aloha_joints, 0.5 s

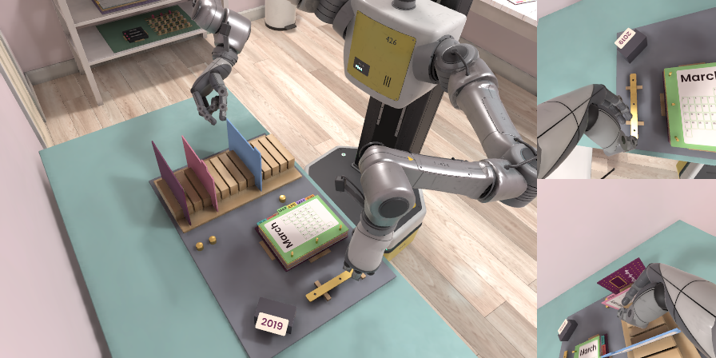R joints 100 62 -83 100 -104 45 -46, 689 -38 212, 27 83 -48, 79 -48 -38, 0, tips 17 39 134, 17 63 135, 7 47 80, -11 43 71. L joints 65 69 -46 92 86 -103 61, 634 401 94, -51 -23 -83, -75 -36 56, 32, tips 15 -27 134, 25 -75 135, 7 -75 135, -11 -44 71. Torso joints 520. Base. Camera 1092 632 853, -43 -51 -75, -77 64 1
[1.136, 1.199, -0.795, 1.609, 1.502, -1.805, 1.061, 0.31, 0.015, -0.027, 0.134, 0.025, -0.075, 0.135, 0.007, -0.075, 0.135, -0.011, -0.044, 0.071, 1.746, 1.085, -1.449, 1.748, -1.814, 0.777, -0.797, 0.00, 0.017, 0.039, 0.134, 0.017, 0.063, 0.135, 0.007, 0.047, 0.080, -0.011, 0.043, 0.071, 0.520, 0.000, 0.000, 0.000]

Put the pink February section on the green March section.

[1.136, 1.199, -0.795, 1.610, 1.503, -1.805, 1.061, 0.31, 0.014, -0.026, 0.134, 0.025, -0.075, 0.135, 0.007, -0.075, 0.135, -0.011, -0.044, 0.071, 1.588, 1.089, -1.414, 1.469, -1.512, 0.593, -1.793, 0.00, 0.017, 0.038, 0.134, 0.017, 0.062, 0.135, 0.007, 0.047, 0.080, -0.011, 0.043, 0.071, 0.520, 0.000, 0.000, 0.000]
